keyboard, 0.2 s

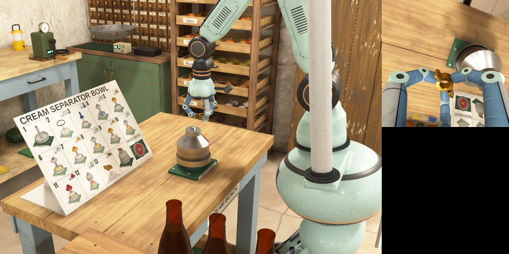R 35 513 1285, 0 100 1, -69 1 -73, 22, tips 0 -20 132, 17 9 132, -16 8 132. Base. Camera 1480, 0 39 92, 100 0 0

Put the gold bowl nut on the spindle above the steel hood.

> a14 r13 s39 e1 x15
